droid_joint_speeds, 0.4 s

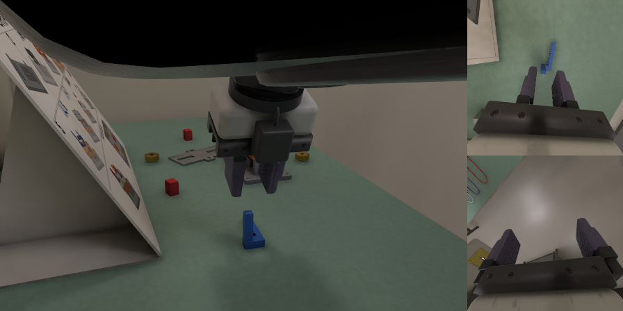R joints 111 11 -87 93 -66 88 22, 445 68 321, -4 14 -99, 88 -46 -10, 94. L joints 107 91 -117 117 -104 63 24, 423 493 90, 33 -2 -94, -8 -100 -1, 28. Torso joints 257. Base. Camera 28 654 264, 89 -31 -33, -33 -94 1

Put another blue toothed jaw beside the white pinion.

[0.00, 0.00, 0.00, 0.00, 0.00, 0.00, 0.00, 0.00, -0.07, 0.02, -0.04, -0.01, -0.03, -0.13, -0.02, 0.70, 0.000, 0.000, 0.000, 0.000]
